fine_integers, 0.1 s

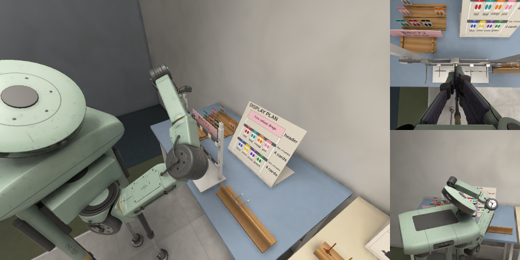R 264 467 295, 17 31 -94, 87 -50 0, 1. Base. Camera 681 -103 747, -44 67 -60, 86 51 -7
26448,46693,29498,-25299,-14677,-4609,88,0,0,0

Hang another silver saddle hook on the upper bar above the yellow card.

26527,46755,29098,-25280,-14487,-4575,1,-3,2,0
